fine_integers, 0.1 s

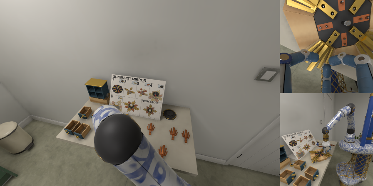R 384 317 49, 1 -4 -100, -13 -99 4, 18, tips 0 -25 132, 11 8 131, -11 8 131. Base. Camera 25 156 717, 78 4 -63, 5 -100 0
38393,31704,4856,30962,-2092,138,1825,0,-2498,13237,1078,805,13093,-1050,756,13144,0,0,0

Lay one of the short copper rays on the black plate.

39693,29678,6630,30926,2646,92,4624,0,-3420,13428,2578,1505,13193,-2650,1556,13244,13,-14,0
